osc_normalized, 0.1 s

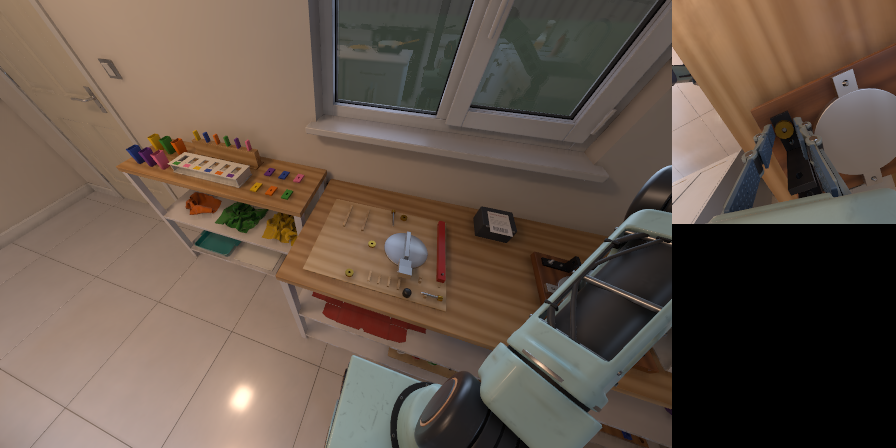R 421 -420 66, 0 0 -100, 98 -19 0, 36. Base. Camera -6 161 730, 62 22 -75, 33 -94 0

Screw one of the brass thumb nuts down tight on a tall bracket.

[0.002, 0.003, -0.005, -0.003, -0.004, 0.338, 0.48, 0.000, 0.000, 0.000]
